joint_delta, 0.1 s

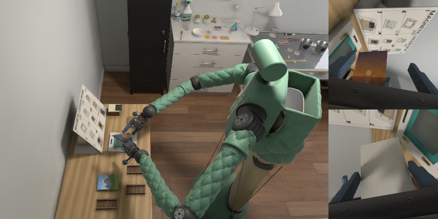R joints 47 18 -71 95 39 -33 -79, 773 240 155, 43 78 -46, -21 -41 -89, 99. L joints 42 68 -73 113 -27 -23 13, 776 337 177, 88 -37 -29, 31 -1 95, 110. Torso joints 831. Camera 264 1205 1609, 18 -65 -74, -94 -34 7

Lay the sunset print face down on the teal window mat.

R520501475509463451474495 L504512504496465545482500
